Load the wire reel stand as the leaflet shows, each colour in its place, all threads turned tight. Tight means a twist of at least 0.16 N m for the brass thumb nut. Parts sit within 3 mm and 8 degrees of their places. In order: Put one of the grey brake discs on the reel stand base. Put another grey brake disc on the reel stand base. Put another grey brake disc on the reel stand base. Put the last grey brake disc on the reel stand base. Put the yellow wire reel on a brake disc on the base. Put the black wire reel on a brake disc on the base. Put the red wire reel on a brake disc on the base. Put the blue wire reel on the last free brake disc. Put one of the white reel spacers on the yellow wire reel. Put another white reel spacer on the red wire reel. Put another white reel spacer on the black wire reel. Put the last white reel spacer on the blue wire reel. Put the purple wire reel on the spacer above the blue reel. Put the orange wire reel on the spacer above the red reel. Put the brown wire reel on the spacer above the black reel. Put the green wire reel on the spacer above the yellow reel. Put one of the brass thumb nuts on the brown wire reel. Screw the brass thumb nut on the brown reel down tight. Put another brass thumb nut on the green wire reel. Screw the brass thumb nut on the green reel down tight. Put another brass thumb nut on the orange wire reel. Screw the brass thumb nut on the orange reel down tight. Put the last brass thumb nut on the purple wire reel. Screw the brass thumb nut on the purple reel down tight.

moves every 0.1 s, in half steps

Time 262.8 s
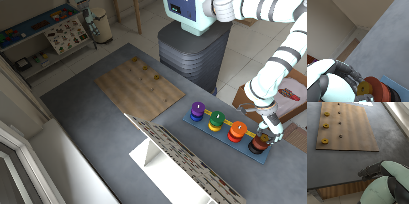C553 R411644507531589533502534406081t513490603i518589604m503590605e428597579 L590658330500600500439500580017t518476604i520442605m504450604e620580398

L499496496498536501500t492479493i499512497m501504498
L499496496501534502500t496491498i499505499m501501499
L496496495501532502500t507502501i499500500m500498501
L496496495498530501500t507503500i500499500m500496501
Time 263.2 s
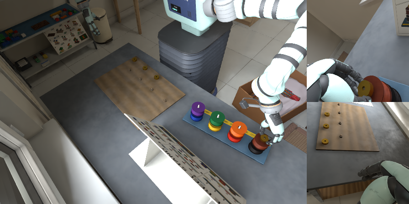C553 R411644507531589533502534406081t513490603i518589604m503590605e428597579 L591658330500600500460500592016t515476604i520441605m504453603e623579402

L496496495498526501500t504503500i500498500m500495501
L496496495500518500500t502503500i500498500m500493501
L495494496t501505500i500496500m500489502
Lt498508500i500493500m501483502
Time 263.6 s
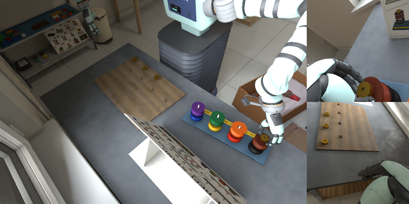C553 R411644507531589533502534406081t513490603i518589604m503590605e428597579 L590658329500600500470500595026t518481604i520438606m504446604e624578403

Lt497507500i500495500m501481501
Lt496504500i500499500m501489501
Lt497502500m501497501
L504478502i500501500m501502500
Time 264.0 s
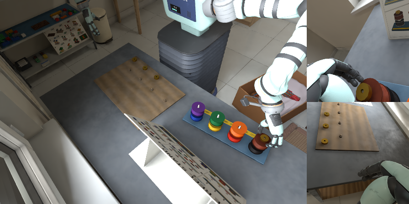C553 R411644507531589533502534406081t513490603i518589604m503590605e428597580 L590658329500600500470500595039t514486604i520435606m505433605e624578403

L500456503e512502513
L480452520t499500500
L457458539500502500500m500501500
L433478540
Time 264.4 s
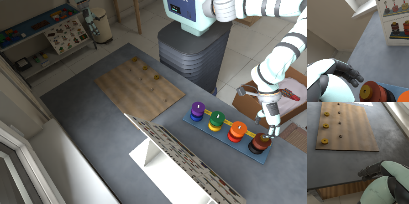C553 R411644507531589533502534406081t513490603i518589604m503590605e428597580 L584649334500600500471500596039t513486604i520435606m505435605e627577407

L412502526
L401514514
L399514508
L398512511
